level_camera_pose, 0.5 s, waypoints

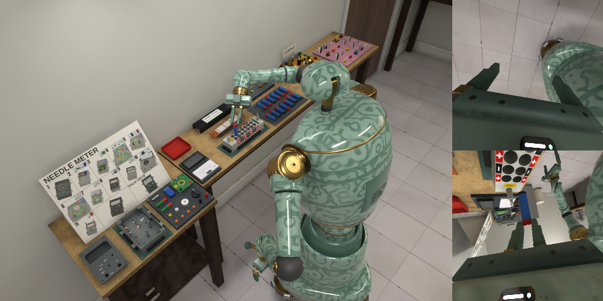R -33 1039 1187, -21 51 -83, 97 -2 -25, 17. L 68 1486 714, 0 100 0, 70 0 71, 110. Base. Camera 1983, -5 71 70, 100 7 0
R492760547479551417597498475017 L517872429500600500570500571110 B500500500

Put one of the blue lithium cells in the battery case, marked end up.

R491763547479551416597500476012
